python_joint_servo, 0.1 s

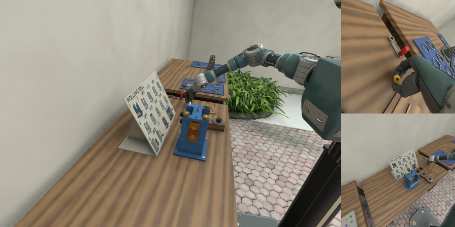R joints 88 71 -124 77 -129 52 -82, 509 -581 790, -1 -1 -100, 41 -91 1, 19, tips 15 30 124, 24 63 125, 6 65 125, -9 40 60, -21 40 54. Torso joints 683. Base. Camera 533 618 1362, 7 -87 -49, -99 -12 8
arm.servo_j([1.544, 1.234, -2.172, 1.339, -2.243, 0.901, -1.425])
arm.gripper.move(0.019)
arm.move_thumb(0.015, 0.030, 0.124)
arm.move_index(0.024, 0.063, 0.125)
arm.move_middle(0.006, 0.065, 0.125)
arm.move_ring(-0.009, 0.040, 0.060)
arm.move_little(-0.021, 0.040, 0.054)
torso.move(0.683)
base.move(0.000, 0.000, 0.000)

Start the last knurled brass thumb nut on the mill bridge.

arm.servo_j([1.581, 1.260, -2.158, 1.372, -2.238, 0.941, -1.457])
arm.gripper.move(0.004)
arm.move_thumb(0.017, 0.045, 0.119)
arm.move_index(0.023, 0.057, 0.123)
arm.move_middle(0.006, 0.057, 0.122)
arm.move_ring(-0.009, 0.041, 0.057)
arm.move_little(-0.021, 0.041, 0.052)
